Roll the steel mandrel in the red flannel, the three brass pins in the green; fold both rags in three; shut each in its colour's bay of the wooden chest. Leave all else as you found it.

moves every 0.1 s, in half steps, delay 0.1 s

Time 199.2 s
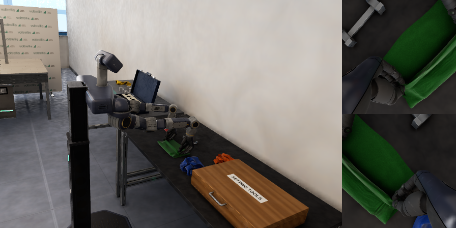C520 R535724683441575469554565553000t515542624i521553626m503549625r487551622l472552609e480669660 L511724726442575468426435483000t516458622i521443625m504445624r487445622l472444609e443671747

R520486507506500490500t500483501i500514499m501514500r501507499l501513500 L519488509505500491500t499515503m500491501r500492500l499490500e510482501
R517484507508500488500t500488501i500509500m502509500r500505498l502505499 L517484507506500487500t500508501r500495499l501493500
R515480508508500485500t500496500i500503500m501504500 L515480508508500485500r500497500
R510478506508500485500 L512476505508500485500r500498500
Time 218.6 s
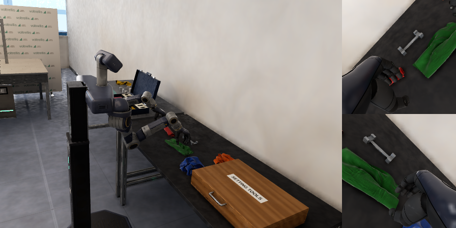C520 R536709686500600500579500561035t515523624i521572625m504575625r487575622l472577610e452695653 L497699738499600500405500469040t515481624i521426625m504426625r487425622l473424609e407676763

R523498504499496501500 L539510489499500501500
R523500504499496504500 L538512488497500503500
R523500504499496504500 L538512488497500503500
R523500504499496501500 L538514488
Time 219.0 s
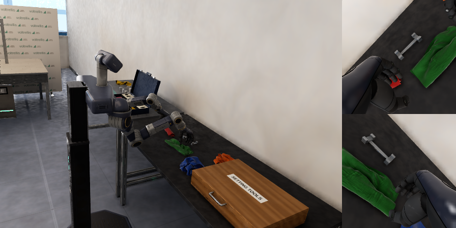C520 R541709688497600498577503564040t515519624i521574625m504575625r487575622l472577610e458692655 L506702736497600498405497469040t515481624i521426625m504426625r487425622l473424609e416676761

R523500504499498501500e523478513 L536516489499500501500
R524500506499498504500 L538518491499500504500
R524502506499496504500 L538520491499500504500
R524502506497496503500 L538520491497500503500
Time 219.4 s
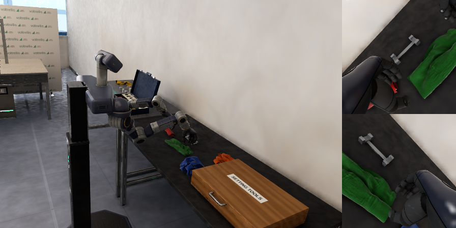C520 R547710690494600497575506566040t515519624i521574625m504575625r487575622l472577610e463687657 L515706734494600497405494469040t515481624i521426625m504426625r487425622l473424609e423675759

R523500504499496501500 L536520492
R517500502499498501500 L527516494499500501500
R511500502 L518510495e518492495
R506500500500500500500 L510504498
